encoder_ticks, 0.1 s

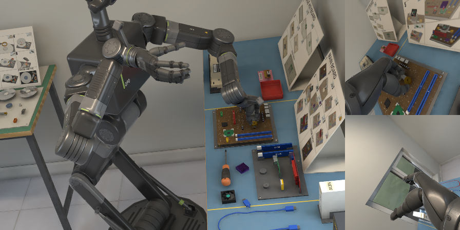R joints 93 62 -43 130 -140 89 -32, 457 -269 651, 87 49 1, 49 -87 -5, 96, tips 15 -12 123, 21 106 124, 4 106 125, -13 107 122, -28 104 102. L joints 64 29 -86 93 45 -114 144, 456 209 67, 1 2 -100, -13 -99 -2, 19, tips 15 -23 125, 15 -70 126, 6 -43 74, -10 -40 66, -21 -39 59. Torso joints 355. Base. Camera 1125 -1438 1435, -43 68 -59, 89 43 -16
3106,2750,1559,3521,450,3066,1680,96,15,-12,123,21,106,124,4,106,125,-13,107,122,-28,104,102,2781,2383,1071,3107,2558,753,3684,19,15,-23,125,15,-70,126,6,-43,74,-10,-40,66,-21,-39,59,355,0,0,2048

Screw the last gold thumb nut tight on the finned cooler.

3106,2751,1559,3521,450,3065,1680,96,15,-12,123,21,106,124,4,106,125,-13,107,122,-28,104,102,2781,2384,1071,3106,2557,754,3681,19,15,-23,125,15,-70,126,6,-43,74,-10,-40,66,-21,-39,59,355,0,0,2048
